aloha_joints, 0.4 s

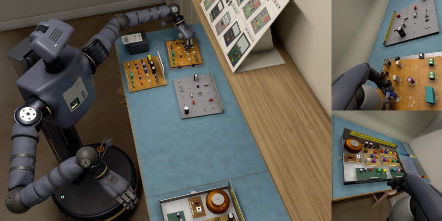R joints 68 57 -46 114 -119 92 -136, 544 -277 224, 0 0 -100, 100 0 0, 96, tips 15 -12 123, 21 106 124, 4 106 125, -13 107 122, -28 104 102. L joints 125 112 -119 60 112 -73 -71, 275 738 54, 1 -1 -100, -96 27 -1, 8, tips 15 -34 124, 24 -56 125, 6 -59 125, -10 -43 56, -22 -42 51. Torso joints 636. Base. Camera 1069 -729 1486, -35 53 -77, 87 50 -6
[2.184, 1.961, -2.069, 1.052, 1.957, -1.270, -1.230, 0.08, 0.015, -0.034, 0.124, 0.024, -0.056, 0.125, 0.006, -0.059, 0.125, -0.010, -0.043, 0.056, -0.022, -0.042, 0.051, 1.187, 1.000, -0.809, 1.981, -2.084, 1.603, -2.374, 1.00, 0.015, -0.012, 0.123, 0.021, 0.106, 0.124, 0.004, 0.106, 0.125, -0.013, 0.107, 0.122, -0.028, 0.104, 0.102, 0.636, 0.000, 0.000, 0.000]

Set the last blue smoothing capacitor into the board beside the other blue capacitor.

[2.153, 1.977, -2.057, 1.115, 1.908, -1.219, -1.174, 0.00, 0.017, -0.047, 0.120, 0.022, -0.049, 0.123, 0.006, -0.052, 0.122, -0.010, -0.042, 0.056, -0.022, -0.042, 0.051, 1.187, 0.999, -0.809, 1.980, -2.084, 1.604, -2.374, 1.00, 0.015, -0.012, 0.123, 0.021, 0.106, 0.124, 0.004, 0.106, 0.125, -0.013, 0.107, 0.122, -0.028, 0.104, 0.102, 0.636, 0.000, 0.000, 0.000]
